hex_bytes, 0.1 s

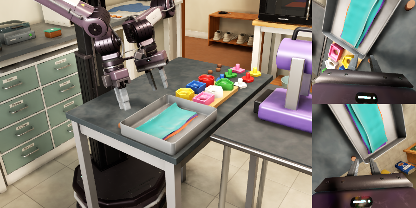R -126 479 948, 19 95 -23, 45 -29 -85, 33. L -9 478 1094, 27 95 -13, -93 29 23, 34. Base. Camera 570, -2 45 89, 100 5 0

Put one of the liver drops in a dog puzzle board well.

7ED7E87FB82F7D98DBAD47E380E7FD7DF7C972DB02800800800
